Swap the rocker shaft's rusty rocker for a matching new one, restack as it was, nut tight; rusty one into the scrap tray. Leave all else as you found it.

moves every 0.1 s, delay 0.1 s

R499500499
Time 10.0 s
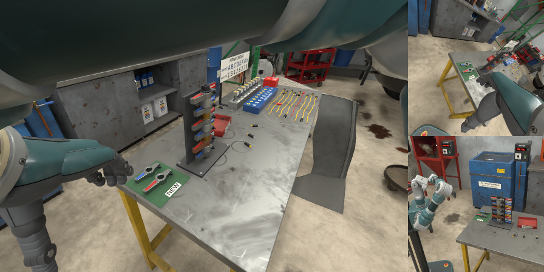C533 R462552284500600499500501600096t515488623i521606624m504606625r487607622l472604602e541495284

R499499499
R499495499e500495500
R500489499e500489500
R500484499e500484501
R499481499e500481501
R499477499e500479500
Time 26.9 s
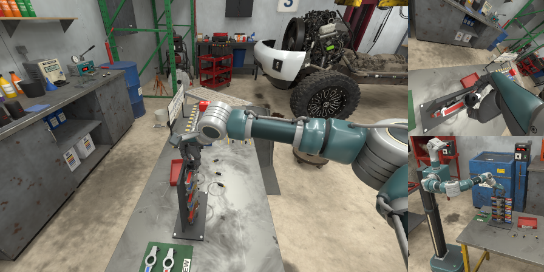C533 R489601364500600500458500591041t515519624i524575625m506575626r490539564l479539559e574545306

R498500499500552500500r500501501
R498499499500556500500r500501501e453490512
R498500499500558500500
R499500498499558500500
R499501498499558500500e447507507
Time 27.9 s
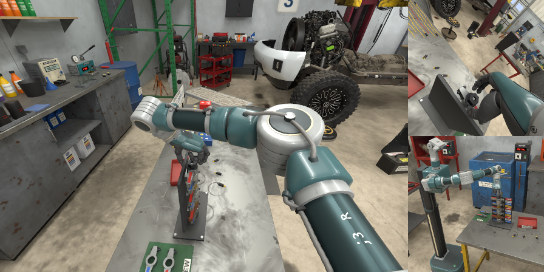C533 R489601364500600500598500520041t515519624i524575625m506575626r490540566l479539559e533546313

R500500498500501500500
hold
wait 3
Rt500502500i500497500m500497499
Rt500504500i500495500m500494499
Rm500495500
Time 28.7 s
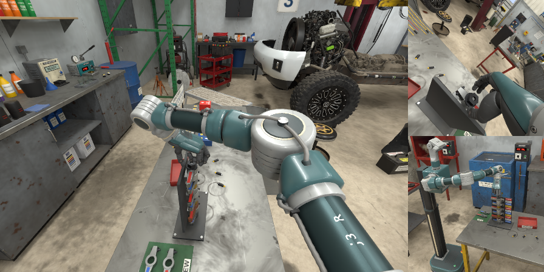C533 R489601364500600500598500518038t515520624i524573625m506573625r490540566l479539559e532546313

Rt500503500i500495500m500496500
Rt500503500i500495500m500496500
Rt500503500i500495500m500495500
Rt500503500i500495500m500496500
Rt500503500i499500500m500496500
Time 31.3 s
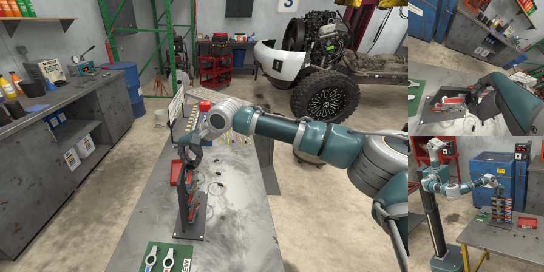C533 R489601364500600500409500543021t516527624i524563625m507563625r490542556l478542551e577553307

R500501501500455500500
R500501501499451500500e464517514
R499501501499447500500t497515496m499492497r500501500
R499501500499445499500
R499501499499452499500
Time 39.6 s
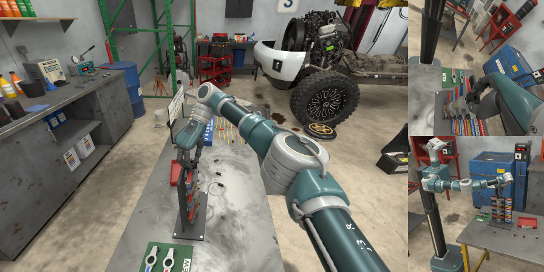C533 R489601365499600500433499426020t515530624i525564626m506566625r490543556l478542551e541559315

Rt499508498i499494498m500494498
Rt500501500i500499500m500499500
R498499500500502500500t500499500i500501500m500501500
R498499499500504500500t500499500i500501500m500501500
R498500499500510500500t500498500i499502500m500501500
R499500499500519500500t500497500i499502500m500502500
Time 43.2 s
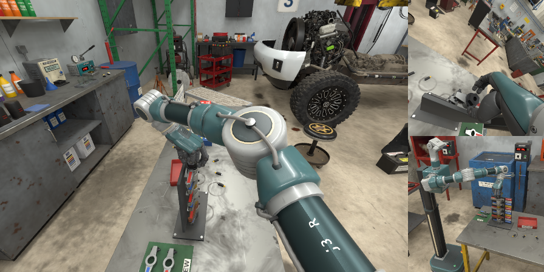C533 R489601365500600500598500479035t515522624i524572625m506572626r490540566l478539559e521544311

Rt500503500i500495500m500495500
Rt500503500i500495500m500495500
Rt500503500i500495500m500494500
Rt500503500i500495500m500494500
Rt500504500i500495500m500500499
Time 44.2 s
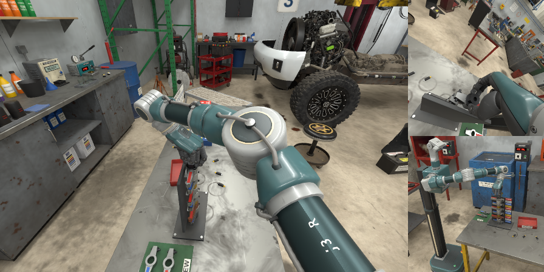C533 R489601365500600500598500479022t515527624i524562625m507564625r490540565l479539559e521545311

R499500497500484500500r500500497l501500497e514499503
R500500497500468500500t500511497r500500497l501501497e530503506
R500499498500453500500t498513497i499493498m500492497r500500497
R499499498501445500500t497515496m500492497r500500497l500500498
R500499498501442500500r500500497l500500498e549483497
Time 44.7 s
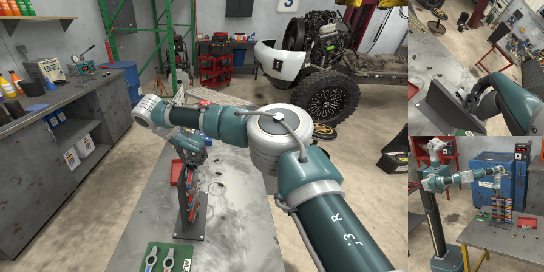C533 R489601364500600500595500532020t518527624i524562625m506563625r490540560l480540554e538541312

R500499498500442500500
R500499498500442499500r500501498
R501499498500442500500t497515496l500501499
R501499498500442500500
R501499499501444500500r499501499e546512489
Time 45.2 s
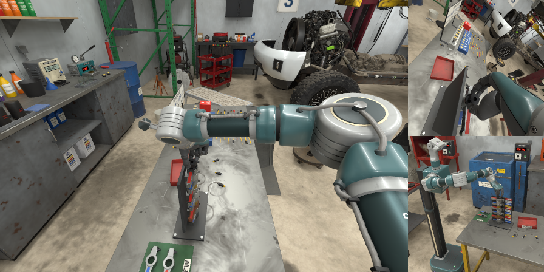C533 R489601364500600499507501600020t517528624i524562625m506563625r491541557l479540552e565540309

R502499499501447500500
R502499499501451500500t496515496r499501499l500501499
R502499500500456500500
R502499501500458500500
R502499501500459500500t497514496r500501499
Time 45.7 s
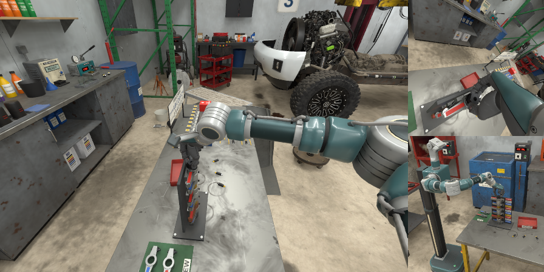C533 R489601364500600499433501575020t516528624i524562625m506564626r490542556l478542551e578549305

R502500501501459500500e497520504
R502500502500458500500
R502500502500455500500e478520511
R501500502500452500500
R501500502500448500500
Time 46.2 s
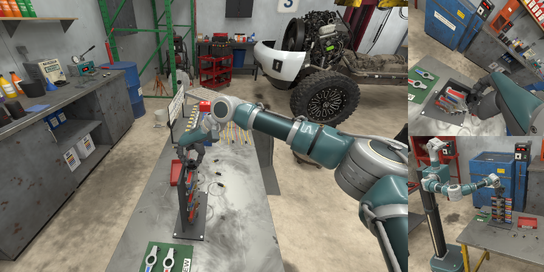C533 R489602364500600500400500505020t517528624i524563625m506564626r490543556l478542551e569560310

R501500501500445500500t496513496i499492497m500490497r500501500
R500500501500450500500
R500500500500461500500
R500500500500476500500
R500500500500490499500
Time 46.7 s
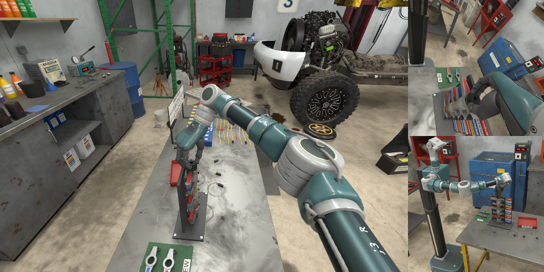C533 R489602364499600500429499429020t516528624i524562625m506565626r490543556l478542551e543560315

hold
hold
R499500500t497509497i499495498m500493497
Rt499503499i500498499m500498499
R499500500500501500500t500499500i500501500m500501500
R499500500500503500500t500499500i500501500m500501500
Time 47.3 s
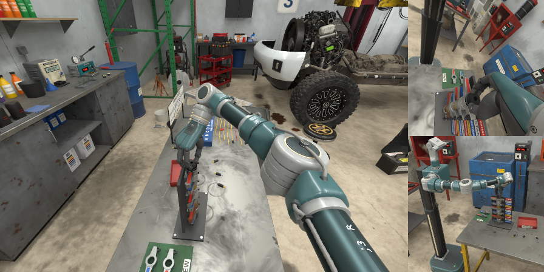C533 R489602364500600500433499426021t516528624i525563625m506566626r490543556l478542551e541560315

R499500499500510500500t500498500i500502500m500501500
R499500499501519499500t500497500i500502500m500502500
R500500499501535499500t499493500i499507500m500508500r500499502l500499501
R500500499500549500500t499492500i499510500m500511499r500498503l500499504e560504489
R500499499500555501500t499495500i499509500m500508499r500498507l500498506
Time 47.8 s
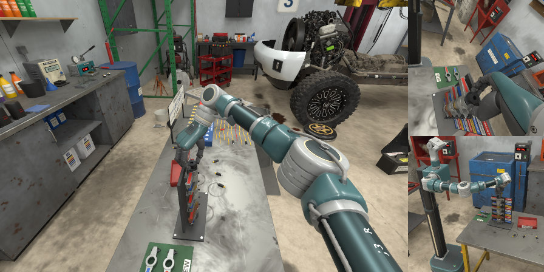C533 R489602364501600500406501467037t515521624i525572625m507574626r490542558l478541552e561562312

R499498498501555501500i499504500m500502499r500500504l501499505e548489485
R498498498501550501500i499500500m500498500r500499503l500500502
R498499498500544501500r500500502l501500502e523478489
R498499499500541501500l500500502
R498499499500541501500i500499500r500500502
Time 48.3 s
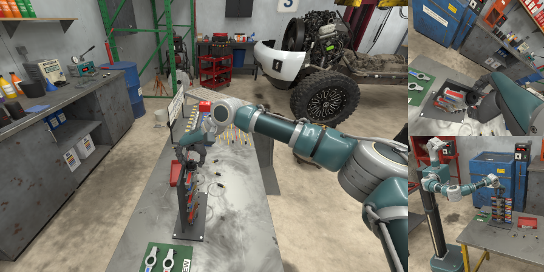C533 R489602364500600500415500552041t515519624i523575625m506575625r490541563l478540558e577553306

R498499498500541500500r500500502l500500501e496471497
R499499499500542500500
R498499499500544500500r500499501l501500501
R498500499500546501500r500499501e474484507
R498500499500550500500
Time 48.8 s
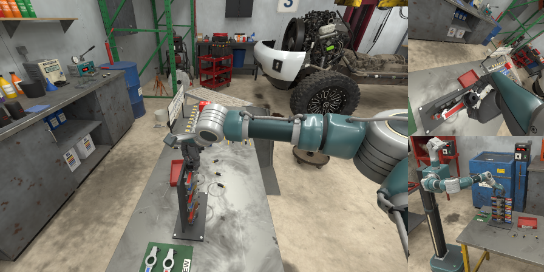C533 R489602364500600500469500595041t515519624i523574625m506575625r490540566l479540559e571540307

R498499499500554500500e455488511
R498499499500557500500
R499499499500558500500
R499501498499558500500e446508509
R499501498499558500500
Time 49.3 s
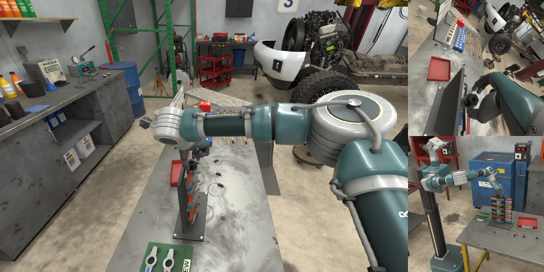C533 R489602365499600501572500570041t515519624i523574625m506575625r490540566l479540559e546538312

R498500498499558500500
R499501497498557500500
R499501497498547500500e457515498
R499501497499535499500e463501493
R500498497500520499500
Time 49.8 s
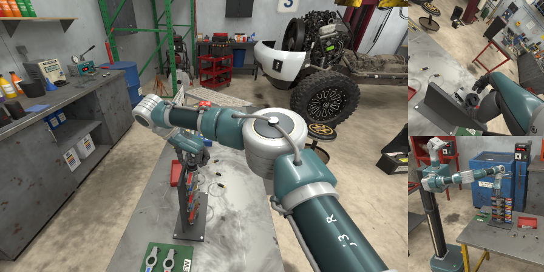C533 R489602364500600499600500491041t515519624i523574625m506575625r490540566l479540559e524545311

R500498498501508500500
hold
hold
hold
hold
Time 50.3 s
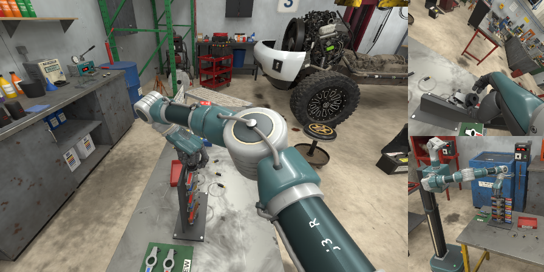C533 R489602364500600500598500479041t515519624i523574625m506575625r490540566l479540559e522545311

Rt500504500i500496500m500495500
Ri500495500
Rt500504500m500495500
Rt500503500i500495500m500495500
Rt500503500i500495500m500495500
Rt500503500i500495500m500495500
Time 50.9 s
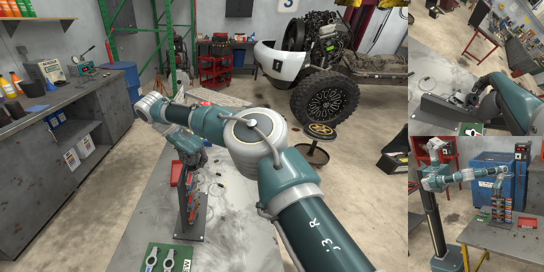C533 R489602364500600500598500479029t515524624i523568625m506568625r490540566l479540559e522545311

Rt500504500i500495500m500495500
Rt500499500i500495500m500495500
Rt500501500i500499500m500499499
Rt501507499i500498499m500497498r500500499l500500499
Rt501515497i499496498m499495497r500500497l500500497
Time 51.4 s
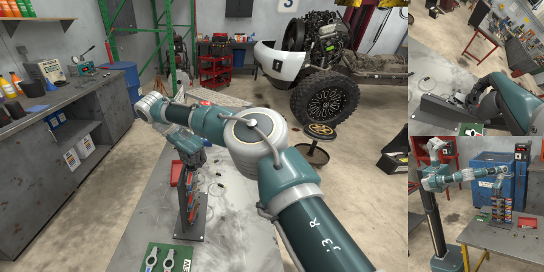C533 R489602364500600500598500479025t515524624i524563626m507564626r490540566l479540559e522545311

Rt501517496i499494498m499493497
R500500498500497500500t501515496m500492497r500500497
R500500499500490500500t501515496i499492498m500491497r500500497l501501498
R500500500500478500500t500513496i499493498m500492497l501501498e517503504
R500499500500462500500t500512497m500492498r500500497l501501498e533504506
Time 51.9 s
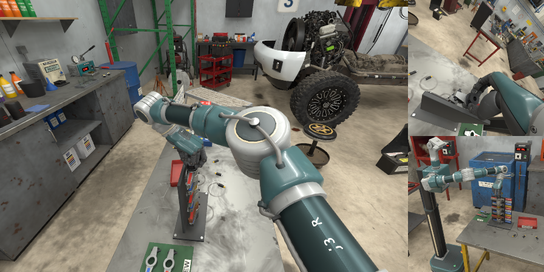C533 R489602364500600500599500489021t516527624i524563625m506564625r490540562l479540556e526545312

R500499500500451500500r500500497l500500498
R500499500501447500500t500514496m500492497l500500498e543483499
R500499500501446500500t501516496r500501498l500500498
R500499500500446500500r500501498l500501498
R500499500500446500500
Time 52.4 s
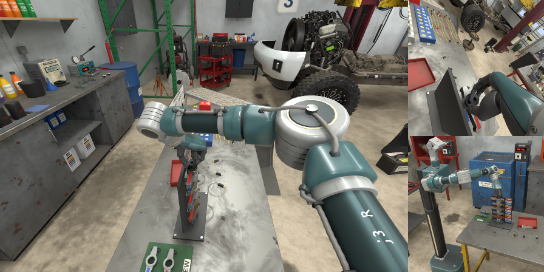C533 R489602365500600500569500573021t515526624i524562625m506563625r490540558l479541553e550539312

R500499500501446500500r499501499
R501499500501446500500
R501499500500446500500e544511489
R501499500500448500500t499517495r500502499l500500499
R501499501500453500500
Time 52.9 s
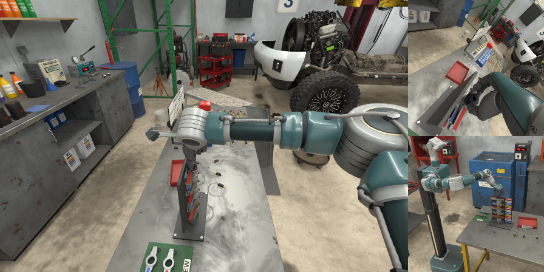C533 R489602364501600500475500597021t517526624i524562625m507563625r490541557l478542551e573544307

R501499501500457501500
R501499501500459501500
R501499502500460500500t497515496i499493498
R501499502500460500500e493532507
R501499502499457500500
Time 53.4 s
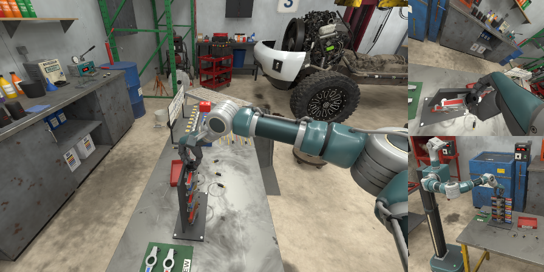C533 R489602364501600501414500550021t517527624i524563625m507563625r490543556l478542551e577556307

R502500502499454500500
R501500501499458501500e466530513
R501500501499467501500
R501500501499481500500
Rt496513496i498491498m499490497
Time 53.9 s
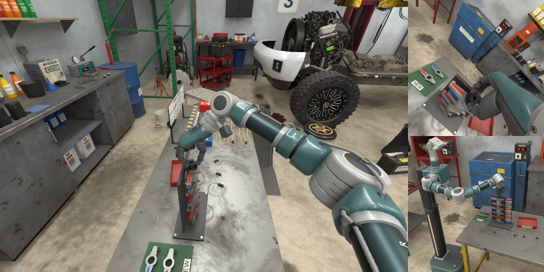C533 R489601365499600501402499482021t517528624i525564625m507564626r490543556l478542551e565566312

R500500501499499500500
R500500501499500500500
hold
Rt496511497i499492498m500492497
Rt498505499i499497499m500497499
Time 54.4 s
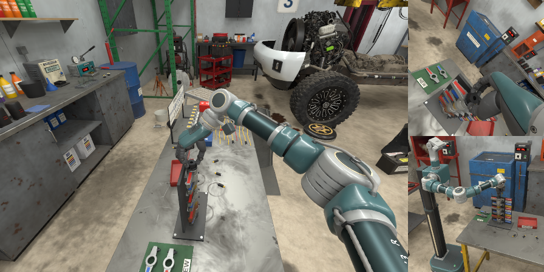C533 R489601365499600500402499478021t517528624i525564626m506564626r490543556l478542551e564567312

R500500501500502499500t500499500i500501500m500501500
Rt500499500
R500500501499503499500t500498500i500501500m500501500
R500501500499509500500t500498500i499501500m500502500
R500500499499517500500t500495500i499503500m500504500
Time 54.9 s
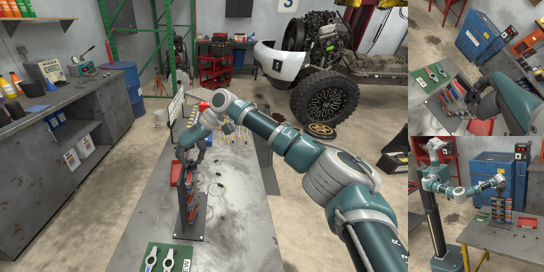C533 R489601365500600501401500484027t517526624i525568626m506567626r490543556l478542551e565566311

R500500498499529500500t499492500i499508499m500509499r500499502l500499501
R499500499499541500500t498494500i499508498m500507499r500498506l501498505e529491489
R498499498500546500500r500499505l500499504
R498498498500546500500i500501500r500497504l501499506
R497499498500545501500i500498501r500498504e507490497
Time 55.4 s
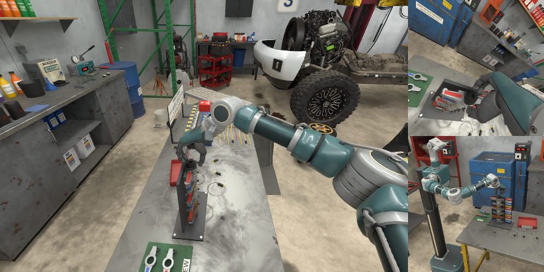C533 R489601365501600500415500552042t516519624i524577625m506575625r490541561l478540555e577560306

R498500499500545501500l501499504
R498500499500546501500l500500502
R498500499500548500500r500501501
R498499499500553500500r500501501
R498499499500553500500r500501501
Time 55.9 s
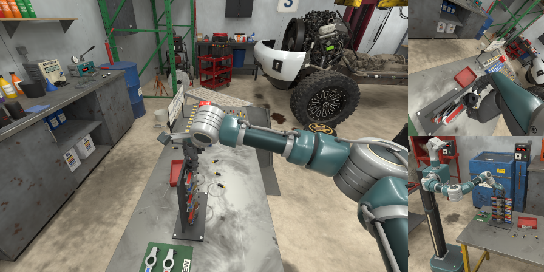C533 R489602365499600500495500600041t515519624i524575626m506575625r490540565l478539559e571557309

R499499499500543500500e465493511
R499500499500529499500r500500501
R500500499500514499500
hold
hold
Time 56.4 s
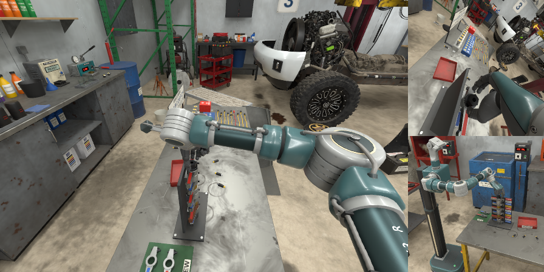C533 R489602365500600501531499595041t515519624i524575626m506575625r490540566l478539559e561555312

hold
hold
hold
R498499499500501500500
hold
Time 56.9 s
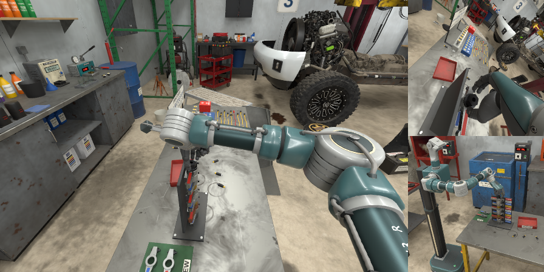C533 R489602365500600500531500595041t515519624i524575626m506575625r490540566l478539559e560555312

R498500499500500500500
R499500499
hold
Rt500501500i500497500m500498500
Rt500505500i500494500m500495500
Ri500494500m500495500
Rt499504500i500494500m500495500
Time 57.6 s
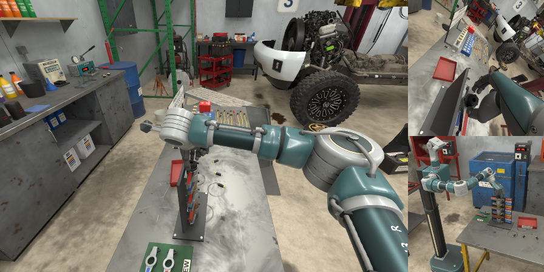C533 R489602365500600500531500595034t516521624i524570626m506571625r490540566l478539559e560555312

Rt499499500i500494500m500495500
Ri500494500m500495500
Ri500494500m500495500
Ri500494500m500495500
Ri500494500m500495500
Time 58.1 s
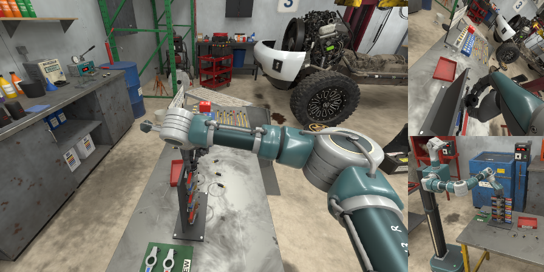C533 R489602365500600500531500595028t515520624i524562626m506564625r490540566l478539559e560555312

Ri500498500m500495500
Rm500494500
Rt500504500i499496499m500499499
Rt501510499i499493498m500497498r500500499l501500499
Rt501515497i498491497m499495497r500500497l501500497
Ri498491497m499494497
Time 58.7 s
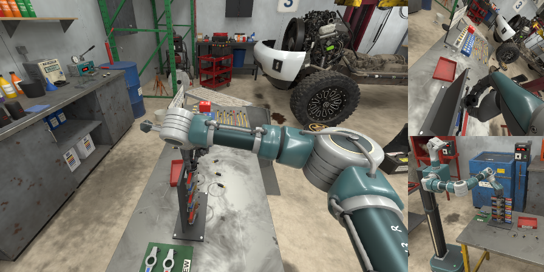C533 R489602365500600500531500595022t515523624i524559626m506560625r490540564l479539558e560555312

R497499497500493500500m499493497r500500497
R495499496500484500500i498490497r500500497l500500498
R494499495500467500500t501514497i498489496l500500498
R495499496500451500500t501515497m500492497r500500497l501501498e535507489
R497499496500446500500t500513497m500491496r500500497l501501498e533503488
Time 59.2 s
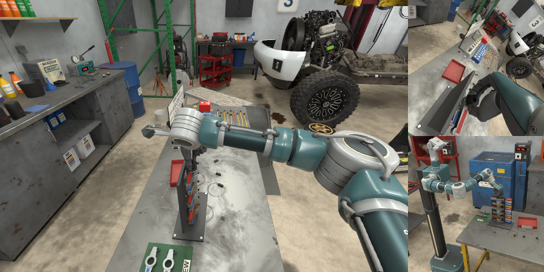C533 R488602364500600500487500599020t515525624i524558626m505561626r490540561l479540555e569556309

R498499496500449500500l500501498e527504489
R498499497500452500500m500490496r500501498l500500498e516507493
R499499498500453500500
R499499499500455501500t502513497r500501498l500501498
R499499499500455501500
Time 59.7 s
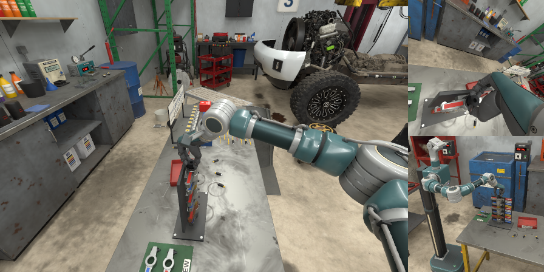C533 R488601364501600500415501553020t514524624i524557626m506560625r491541557l479541552e576560307

R499499499500453501500e479524508
R499499499500454500500m500492496r499502499e468524511
R499500499500461500500
R499499500500470500500
R499495500500483500500
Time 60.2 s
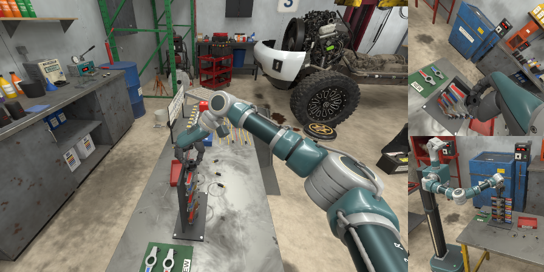C533 R487601364499600499402499481020t516523624i524557625m506559625r490542556l478542551e563568312

R499491500
R499487500
R499485500501500499500t499515497m500493497
R499490499
Ri498492498
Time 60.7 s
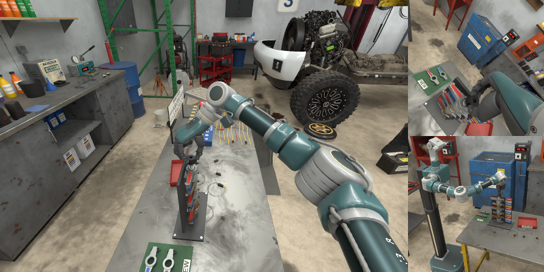C533 R487596364500600500403500476020t514523624i524556625m506559625r490543556l478542551e561566312

hold
hold
hold
R499498498500501500500t502516496i499493497
R502496497500504500500
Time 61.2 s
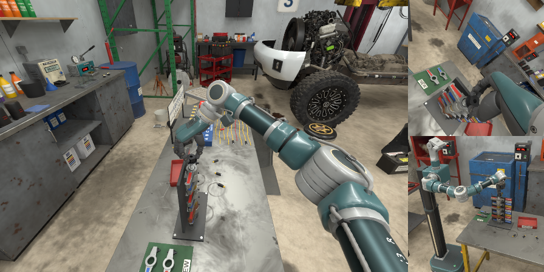C533 R488596364500600500403500476020t513523624i524556626m506560625r490543556l478542551e561566312

R506493496500508500500
R513494493500516500500
R519496490500524500500
R524497488500529500500e545500481
R526497488500532500500e545495478
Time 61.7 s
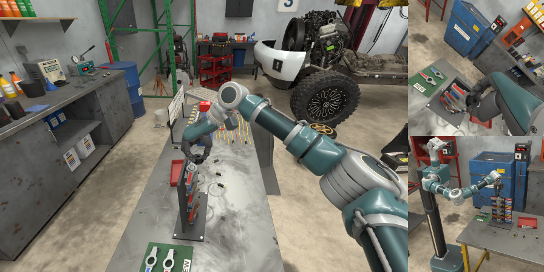C533 R497593360500600500401500516020t513523624i524557626m506560625r490543556l478542551e577566306

R525498488500533500500t503515496m500492496
R523503487500533500500
R518517487500533500500
R513532487500532500500
R506544487500528500500
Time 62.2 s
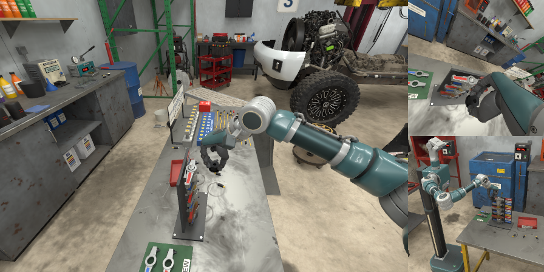C533 R507600354500600500424500565020t514523624i524557626m507560625r490543556l478542551e594566295

R501550488500525500500
R499553488500524500500
R500553488500524500500e498524497
R500553488500523500500e495526498
R499553488500523500500e492529499
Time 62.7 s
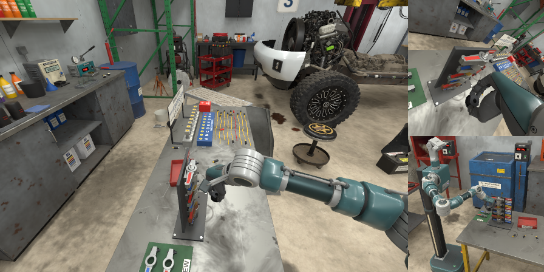C533 R508629348500600500460500592020t514523624i524557626m507560625r490543556l478542551e595578293

R499553488500523500500e488533499
R499552488500523500500e486534498
R500552489501523500500e484535497
R500553489501522500500e482535496
R500551492500516500500e484530495
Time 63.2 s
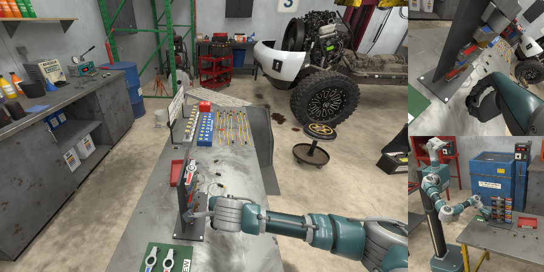C533 R509658342499600500501500600020t514523624i524557626m507560625r490543556l478542551e587597291

R499546495500509499500e487524495
R500534497500504499500e491516496
R500521498e495509497
R499509499e498504498
Re499501500
